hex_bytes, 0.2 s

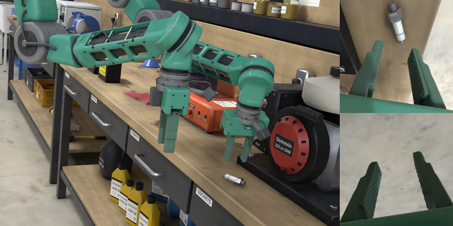R 30 336 996, 0 100 0, 23 0 -97, 47. L 223 424 1211, -5 98 21, -98 0 -22, 36. Base. Camera 486, 3 25 97, 99 -12 0

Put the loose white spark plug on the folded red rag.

8008008008008008008B783D7F482679792B4EBA66800800800
